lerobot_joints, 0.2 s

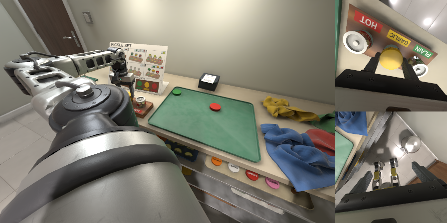R joints 133 41 -102 105 -55 98 -117, 372 -157 315, 0 0 -100, 0 -100 0, 110. L joints 92 121 -97 85 -91 85 -165, 132 672 75, 0 1 -100, -78 62 0, 58. Torso joints 381. Base. Head 63 42. Camera 78 72 441, 34 66 -66, 89 -46 0
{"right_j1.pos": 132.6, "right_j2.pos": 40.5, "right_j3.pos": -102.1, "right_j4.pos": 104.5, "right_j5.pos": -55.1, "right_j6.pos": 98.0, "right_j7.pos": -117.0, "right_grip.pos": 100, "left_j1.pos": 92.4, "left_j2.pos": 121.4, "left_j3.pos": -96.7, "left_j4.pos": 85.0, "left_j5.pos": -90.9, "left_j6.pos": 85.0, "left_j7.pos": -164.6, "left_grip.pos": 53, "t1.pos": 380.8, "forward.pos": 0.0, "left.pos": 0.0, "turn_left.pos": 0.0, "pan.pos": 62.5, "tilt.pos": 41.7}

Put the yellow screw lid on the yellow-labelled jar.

{"right_j1.pos": 132.6, "right_j2.pos": 40.2, "right_j3.pos": -102.1, "right_j4.pos": 104.2, "right_j5.pos": -55.0, "right_j6.pos": 98.1, "right_j7.pos": -117.0, "right_grip.pos": 100, "left_j1.pos": 92.5, "left_j2.pos": 121.3, "left_j3.pos": -97.7, "left_j4.pos": 84.8, "left_j5.pos": -90.9, "left_j6.pos": 84.2, "left_j7.pos": -164.8, "left_grip.pos": 42, "t1.pos": 380.1, "forward.pos": -0.2, "left.pos": 0.1, "turn_left.pos": 0.0, "pan.pos": 62.4, "tilt.pos": 41.7}
